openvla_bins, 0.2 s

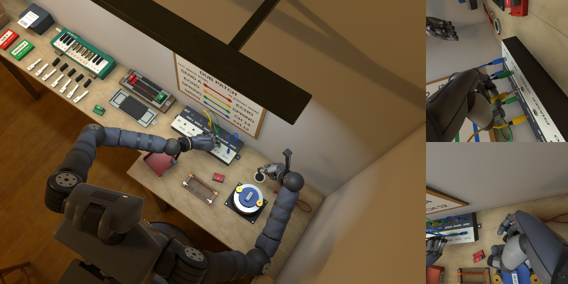R 198 105 1526, -78 -1 63, 62 -18 76, 13, tips 18 27 107, 18 66 108, 7 43 74, -10 40 66, -21 39 60. L -5 -31 1674, 39 -56 73, -89 -43 14, 1, tips 18 -35 107, 19 -57 108, 7 -45 63, -10 -43 56, -22 -42 50. Base. Camera 1647, 2 -37 -93

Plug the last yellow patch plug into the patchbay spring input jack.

128 128 128 128 128 128 35 128 128 128 128 128 128 128 128 128 128 128 128 128 128 128 128 128 128 128 128 128 0 128 129 129 128 128 130 128 127 127 128 128 128 128 128 128 128 128 128
